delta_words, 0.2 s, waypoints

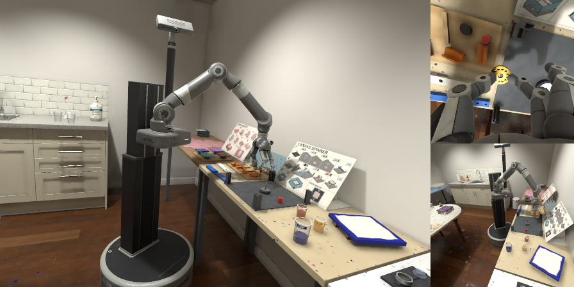R 309 406 1440, -1 100 -1, 54 0 -84, 23, tips 0 -25 176, 30 95 176, 0 21 178, -30 95 176. Base. Camera 516, 2 20 98, 99 -10 0

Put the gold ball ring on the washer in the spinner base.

R right 7 up 1 near 60 tipaway 0 close 15t500507498i500500500m500488496r500500500 B500500500
